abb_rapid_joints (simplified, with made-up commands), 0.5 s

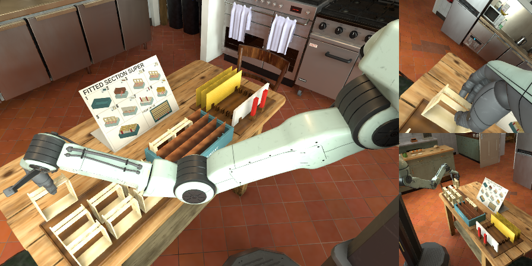R joints -71 51 61 -24 -81 37, 399 718 211, 2 2 -100, 86 52 3, 28, tips 19 32 149, 30 79 150, 8 80 150, -13 50 70. Torso joints 617. Base. Camera -170 447 871, 68 -25 -69, -32 -95 2
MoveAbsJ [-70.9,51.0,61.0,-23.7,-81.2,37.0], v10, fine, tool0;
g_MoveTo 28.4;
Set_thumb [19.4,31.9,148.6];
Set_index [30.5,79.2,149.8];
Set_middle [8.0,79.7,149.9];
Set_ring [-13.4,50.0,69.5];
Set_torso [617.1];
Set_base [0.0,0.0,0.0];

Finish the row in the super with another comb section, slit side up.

MoveAbsJ [-63.3,42.2,84.6,-19.4,-92.4,25.5], v300, fine, tool0;
g_MoveTo 13.9;
Set_thumb [19.4,38.0,147.6];
Set_index [30.3,76.4,149.7];
Set_middle [8.2,77.9,149.0];
Set_ring [-13.3,50.0,69.4];
